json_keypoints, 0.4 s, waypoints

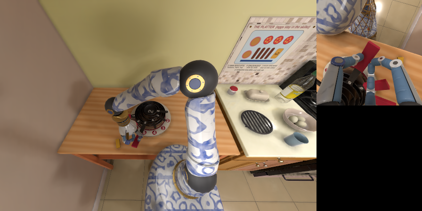R 237 283 125, -17 -18 -97, 22 95 -22, 16, tips 0 -24 146, 7 10 140, -7 10 141. Base. Head 0 52. Camera 15 151 707, 62 0 -78, 0 -100 0
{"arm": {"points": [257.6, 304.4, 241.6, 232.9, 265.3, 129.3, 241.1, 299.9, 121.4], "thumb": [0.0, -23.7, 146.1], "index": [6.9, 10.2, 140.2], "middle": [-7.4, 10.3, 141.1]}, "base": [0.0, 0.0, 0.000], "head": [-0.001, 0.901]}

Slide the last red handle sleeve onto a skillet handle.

{"arm": {"points": [295.8, 293.6, 233.8, 272.9, 261.4, 119.9, 277.7, 282.2, 115.2], "thumb": [0.0, -8.8, 139.2], "index": [5.2, 3.3, 138.0], "middle": [-5.1, 2.8, 138.2]}, "base": [0.1, 0.2, 0.000]}
